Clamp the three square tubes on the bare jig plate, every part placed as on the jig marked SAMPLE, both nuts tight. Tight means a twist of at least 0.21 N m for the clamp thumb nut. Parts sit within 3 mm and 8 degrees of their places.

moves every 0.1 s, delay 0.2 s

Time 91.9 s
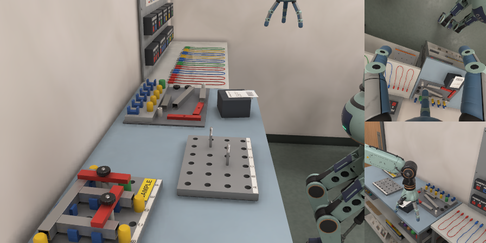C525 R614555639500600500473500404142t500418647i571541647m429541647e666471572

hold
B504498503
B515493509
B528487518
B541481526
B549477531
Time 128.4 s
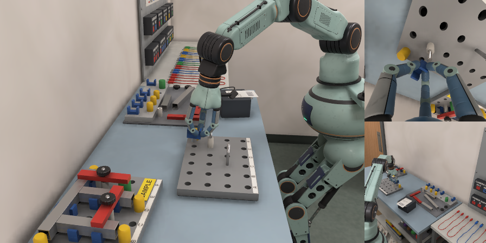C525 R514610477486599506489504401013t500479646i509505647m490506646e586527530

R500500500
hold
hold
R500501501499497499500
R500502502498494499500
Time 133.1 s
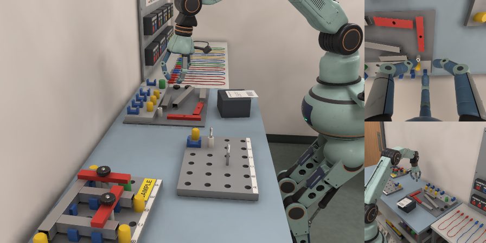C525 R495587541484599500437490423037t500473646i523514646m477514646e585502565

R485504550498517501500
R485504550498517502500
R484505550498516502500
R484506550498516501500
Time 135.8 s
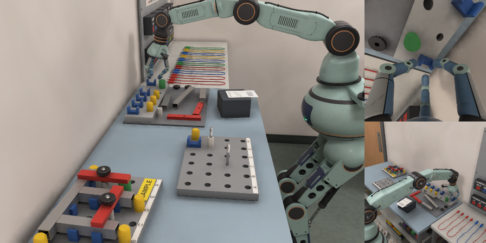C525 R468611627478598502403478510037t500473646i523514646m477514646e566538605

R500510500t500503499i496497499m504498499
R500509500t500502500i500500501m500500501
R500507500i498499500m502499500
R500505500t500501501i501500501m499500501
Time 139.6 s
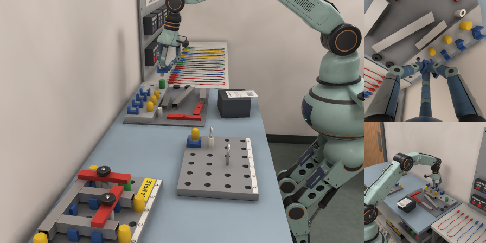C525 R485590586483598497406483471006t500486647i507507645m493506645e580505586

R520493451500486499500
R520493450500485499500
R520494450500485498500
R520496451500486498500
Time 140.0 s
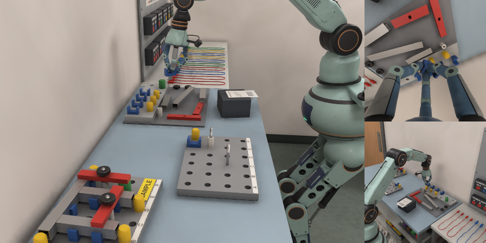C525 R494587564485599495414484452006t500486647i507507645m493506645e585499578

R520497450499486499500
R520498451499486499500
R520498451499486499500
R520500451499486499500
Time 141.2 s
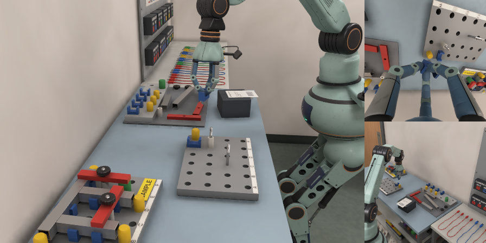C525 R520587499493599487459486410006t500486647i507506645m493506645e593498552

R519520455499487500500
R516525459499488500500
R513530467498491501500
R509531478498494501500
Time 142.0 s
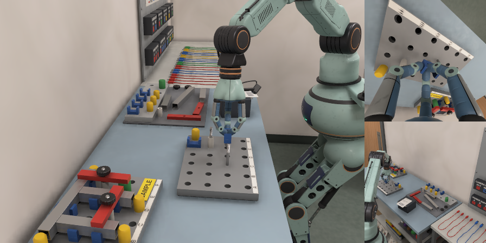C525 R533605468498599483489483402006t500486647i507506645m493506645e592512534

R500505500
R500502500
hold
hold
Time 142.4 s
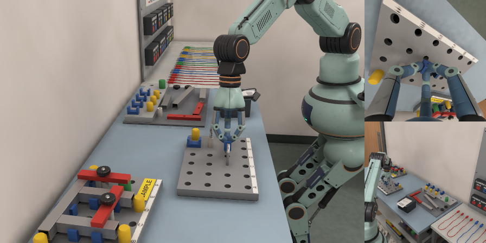C525 R533611468498599483489483402006t500486647i507506645m493506645e591514534

R500500500
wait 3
R501503501503501500500
R502505502506501501500
R502506501
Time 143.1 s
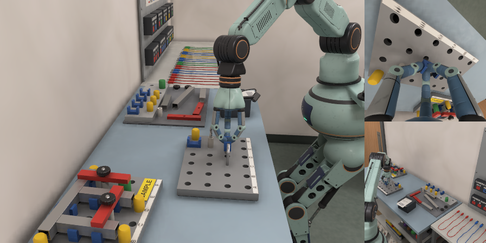C525 R533611468498598483489483402006t500486647i507506645m493506645e591514534

R501506501
R500506501
R499507500
R500508500
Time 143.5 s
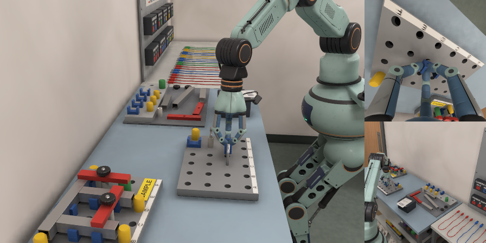C525 R534613468497599488489488401006t500486647i507506645m493506645e591516532

R500508500
R500505500
R500504500
hold
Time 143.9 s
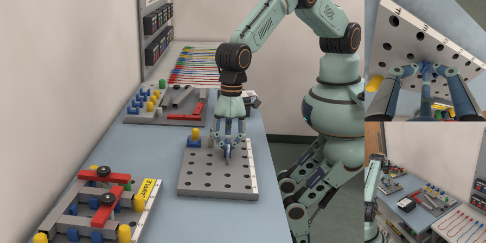C525 R533617468497599488489488401006t500486647i507506645m493506645e591517531

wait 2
Rt500504499i498498499m502498499
R500500500t500501500i499500500m501500500
Rt500498500i502501500m498501500
Rt500496500i504502500m496502500
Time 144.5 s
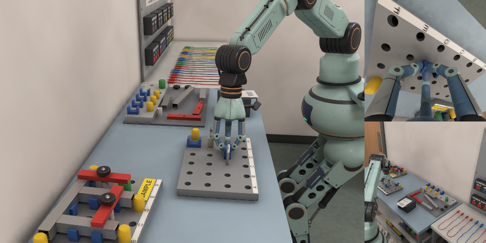C525 R533618468497599488489488401006t500486647i507507645m493506645e590518531

Rt500495499i506502500m493503500
Ri507502501m493502501
Rm494501501
Ri504501501
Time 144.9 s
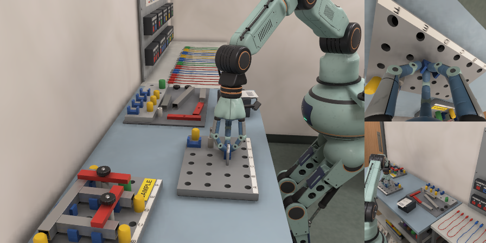C525 R533618468497599488489488401012t500483647i509508645m491508645e590518531

R500498500i502500501
R500494500
R500488500t500501500
R500481500
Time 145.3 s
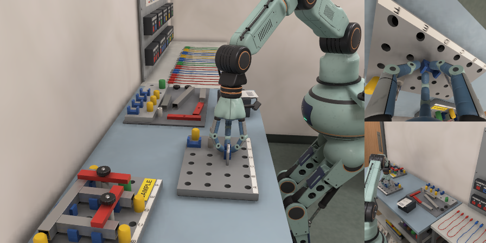C525 R533618468497599488489488401022t500480646i516510646m484509646e590518531

R498474506
R494470516501500500500
R489471527
R486475538502500500500
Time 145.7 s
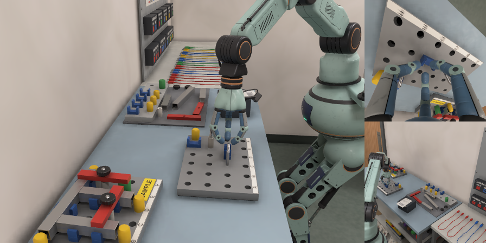C525 R533610469497599488489488401022t500481646i516510646m484509646e592514533

R483479546502500500500
R482484549502500499500
R481488551502500499500
R481490551503500500500
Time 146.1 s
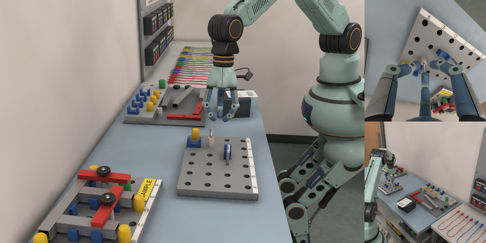C525 R527599485497599490489489401022t500481646i516510646m484509646e592505543

R481492550
R481494550502500500500
R481496551503500500500
R480496552
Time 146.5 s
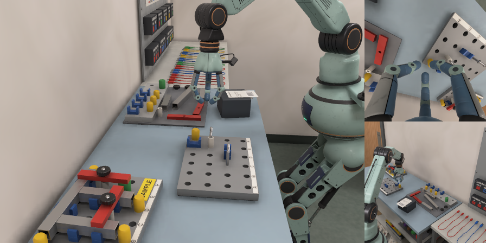C525 R519594507497600492489492401022t500481646i516510646m484509646e591500553

R481497551502500500500
R481498552503500500500
R481499551
R480501551502500500500
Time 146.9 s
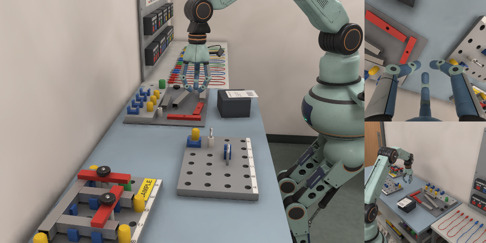C525 R511592530497600495489495401022t500481646i516510646m484509646e588499563

R481502551503500500500
R481502551
R481502551502500501500
R481504551502500501500
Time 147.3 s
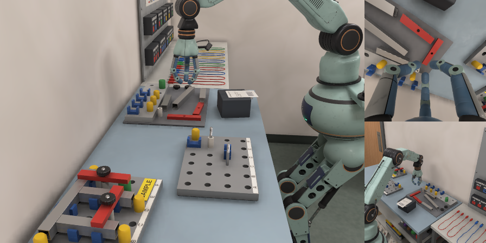C525 R503592552497600498489498401022t500481646i516510646m484509646e584501571

R481505551503500500500
R481505551
R480507552502501501500
R480509551502501501500
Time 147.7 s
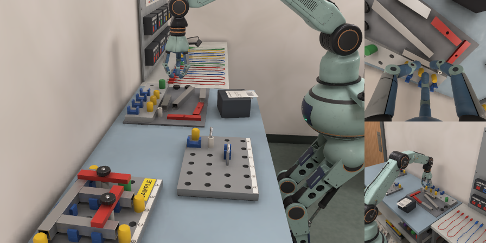C525 R495594574497600501489501401022t500481646i516510646m484509646e579506580

R481510549503500500500
R482512549
R483514545502500501500
R485516540502500501500
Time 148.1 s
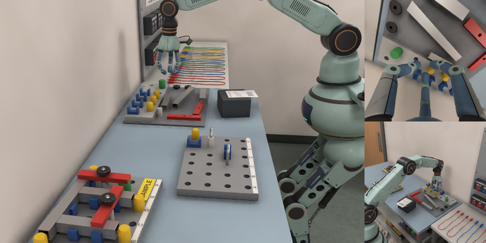C525 R486597597497600504488504401022t500481646i516510646m484509646e573516589

R488517531
R492517520
R495514512501500501500
R498510505
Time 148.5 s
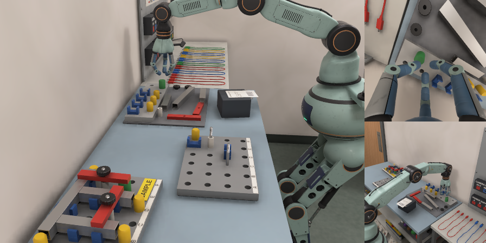C525 R480604614497600506488505401022t500481646i516510646m484509646e567530597

R500506502
R500503500
hold
hold
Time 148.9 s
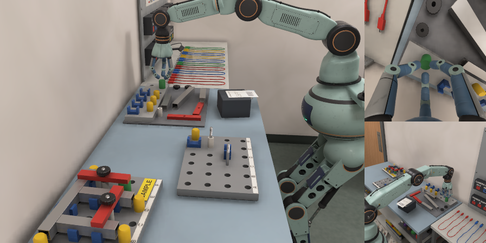C525 R479609618497600506488506401022t500481646i516510646m484509646e566534599

R500500500
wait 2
R499503499t500491500i508505500m492505500
R498506499501500499500
R498505499
R499504500
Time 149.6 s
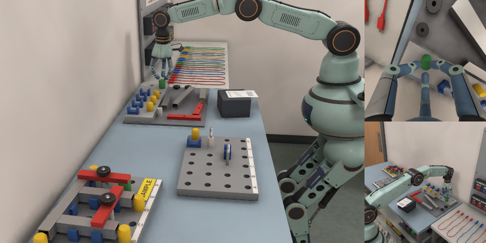C525 R479609618497600507488506401026t500479646i518510646m482510646e566535599

R500506500
R500509500
R500509500
R500507500
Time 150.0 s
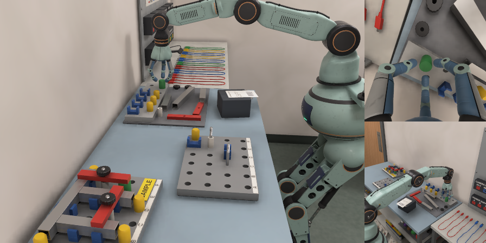C525 R478612617497600507488507401040t500472646i524514646m476514646e565537598

R500505500
R500503500
R500502500
hold
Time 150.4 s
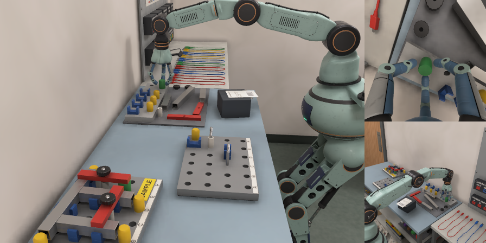C525 R478615617497600507488507401040t500472646i524514647m476514646e565539598

hold
hold
Rt500504500i496497500m503498500
hold
Rt500504500i496497500m503498500
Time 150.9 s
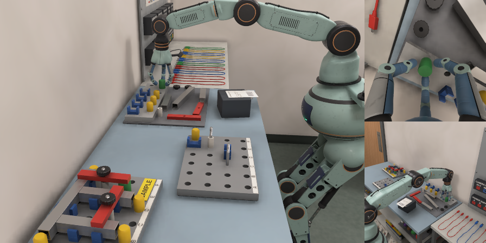C525 R478615617497600507488507401040t500472646i524514647m476514646e564539598

Rt500504500i496498500m503498500
Rt500504500i496498500m503498500
Rt500504500i496498500m503498500
Rt500499500i500500499m503498500
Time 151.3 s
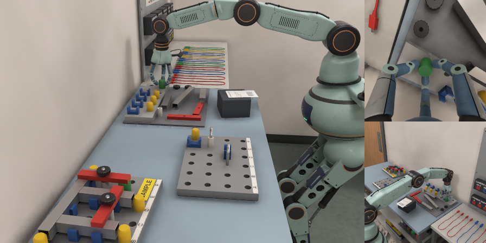C525 R478615617497600507488507401030t500478646i519511647m480512646e564539598

Rm504498501
Rt500506498i492495497m506497498
Rt500512496i486492494m511494494
R500499500t500512495i485491493m512493492
R500496500m512493493
R500493500
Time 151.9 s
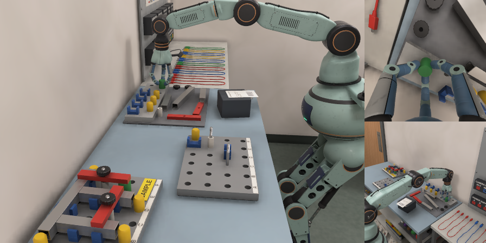C525 R478615617497600507488507401025t500479646i517511646m483510646e564539598

R500489500t500510496
R500484499
R501479496t500511496i485491493m512493494
R505477487t500513494i483490491m514492492
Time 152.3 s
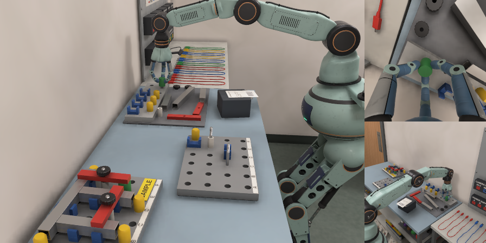C525 R478612617497600507488507401025t500480646i517511646m483510646e565537598

R510478477t500514494i482489490m516491492
R514480466t500515493i481488489m517491491
R518483456
R520485451
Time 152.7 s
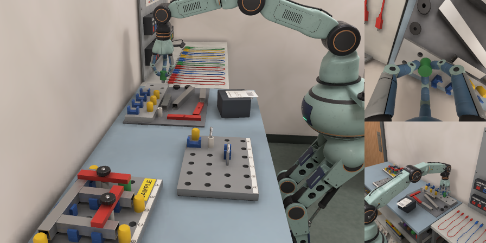C525 R481603610497600507488507401024t500480646i517511646m483510646e567528595

R521487449
R521491450499499500500
R521493449
R521493449
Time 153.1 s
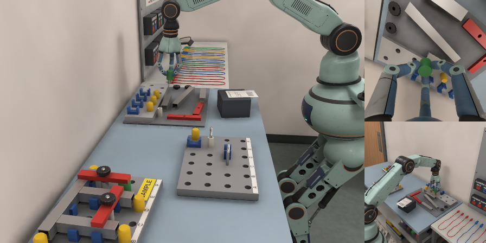C525 R488597592497600508488507401024t500480646i517511646m483510645e574513586

R521494449500500499500
R521496449
R520498450
R521498449i481487489m516492492
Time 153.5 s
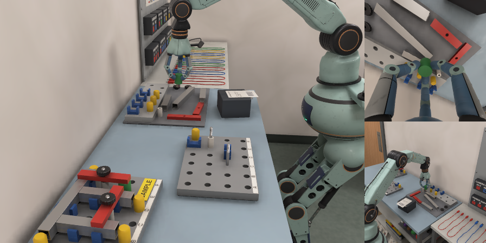C525 R499594567497600508489507401024t500480646i517511646m483510646e581504576

R521499450
R521499448
R521501448
R521502449
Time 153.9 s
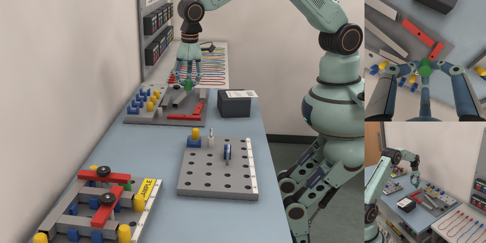C525 R507594545497600507489507401024t500480646i517511646m483510646e586500567

R521502449
R521503450
R521504449
R520506450
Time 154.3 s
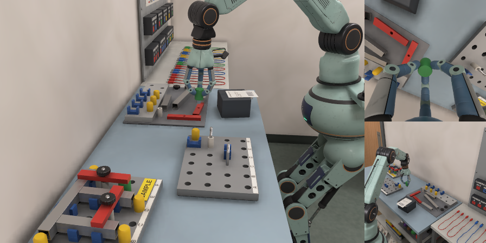C525 R515594525497600507489507401024t500480646i517511646m483510646e589500557

R521508449
R520509450
R520511450
R519514455
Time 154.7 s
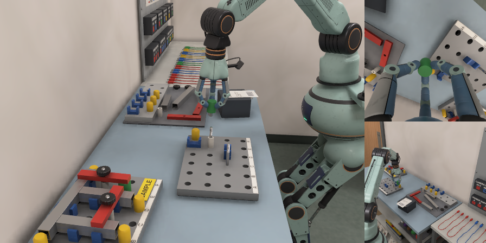C525 R525598500497600507489507401024t500480646i517511646m483510646e591503547

R517516461
R512517470i481486488m515493493
R508516481
R504514489
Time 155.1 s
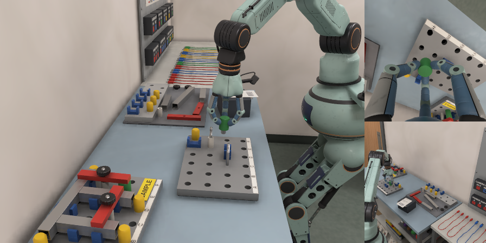C525 R533604481497600507489507401024t500480646i517511646m483510646e593511535

R502510495
R501506499
R500503501
hold
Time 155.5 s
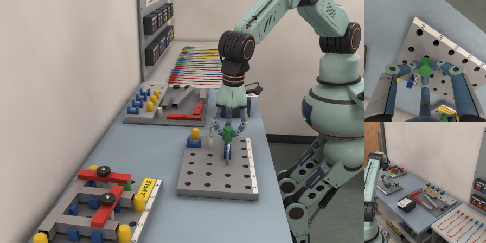C525 R535609477497600507489507401024t500480646i517511646m483510646e593515531

hold
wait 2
R499502500498500498500
R499505500497500496500
R499506500
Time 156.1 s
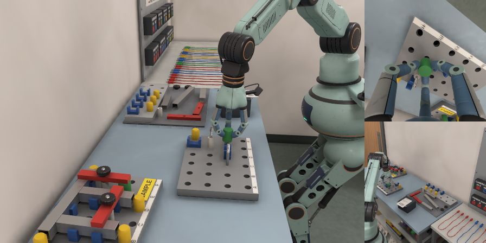C525 R535610477497600507489506401024t500480646i517511646m483510646e592515531

R500506500
R500505500t499516493
R500506500
R500507500
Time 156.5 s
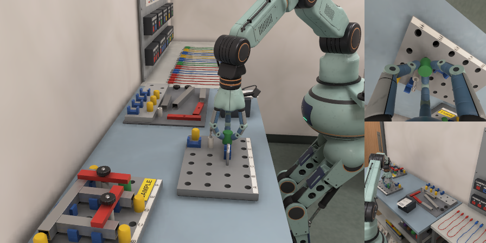C525 R534612477501600504489504401024t500480646i517511646m483510646e591517531

R500507500
R500506500
R500504500
R500502500
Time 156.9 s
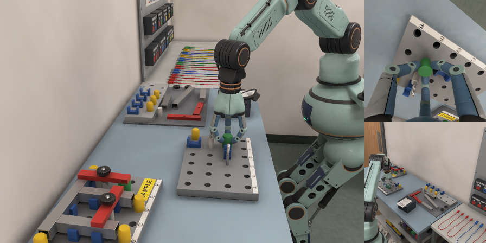C525 R534615477501600504489504401024t500480646i517511646m483510646e590518531

R500501500
Rt499516492i480486487m514493494
hold
Rt499512495i485489491m511495496
Rt500504499i495496498m504498499
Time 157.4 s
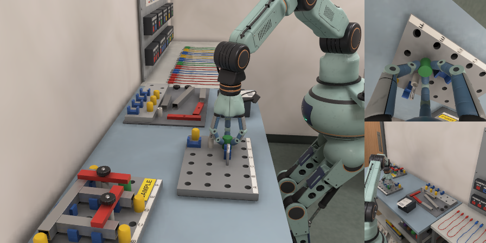C525 R534616477501600504489504401024t500480646i517511646m483510646e590519531

Rt500499500i501500500m499500500
Rt500497500i503501500m498501500
Rt500496500i503502500m497502500
hold
Ri502501500
Ri502500500m499501500
Rt500499500m499501500
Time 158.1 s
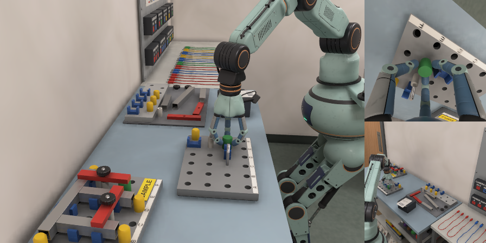C525 R534616477501600504489504401033t500475647i520513646m480512646e590519531

R500497500
R500492500m499500500
R500485500m499500500
R500479500
R500472500
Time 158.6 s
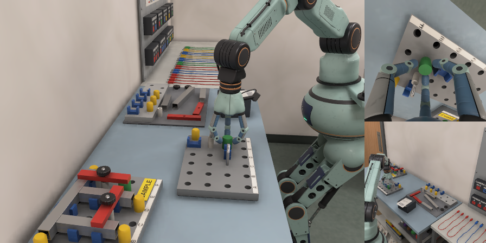C525 R534614477501600504489504401035t500474647i522513646m478513647e591518531

R500467500
R500471500
R500479500
R500488500
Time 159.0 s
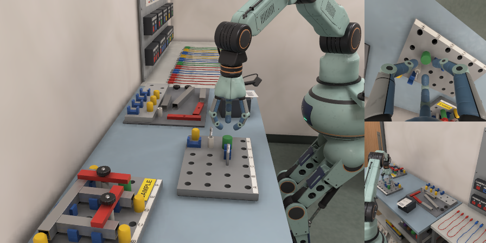C525 R534602477500600504489504401036t500474647i522513646m478513647e593513533

R500493500
hold
R500500500
hold
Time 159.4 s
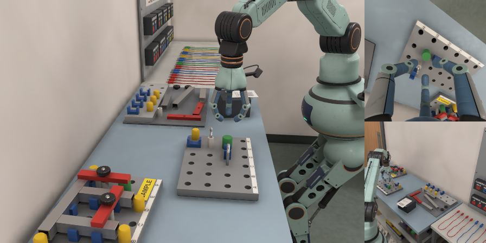C525 R534597477501600504489504401036t500474647i522513646m478513647e594511534

hold
hold
B500502500
B500506500
R500501499 B500511500
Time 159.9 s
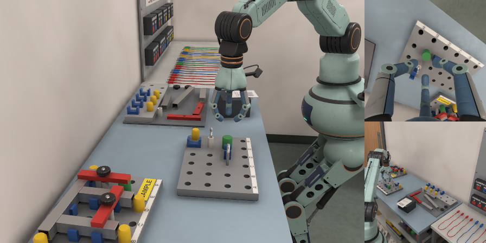C525 R534597477501600504489504401036t500474647i522513646m478513647e594511534

R500501498 B500517500
B500523499
B500528499
B501531500
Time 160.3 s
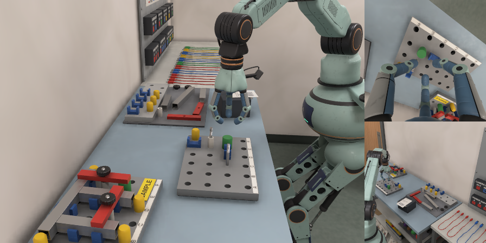C525 R534597472501600504489504401036t500474647i522513646m478513647e593511529

B501534500
B501536499
B501536499
B500534500
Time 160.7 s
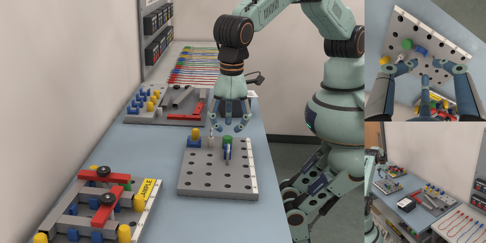C525 R532597458501600504489504401036t500474647i522513646m478513647e591511516

B500533500
B501531499
B501527499
B500523500
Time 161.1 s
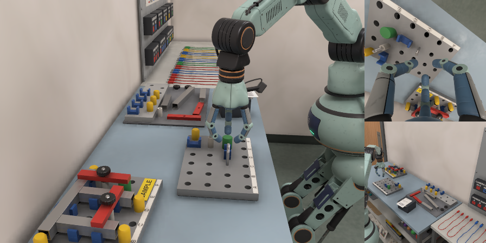C525 R530597443501600504489504401036t500474647i522513646m478513647e589511501

B500518500
B500512500
B500506500
hold
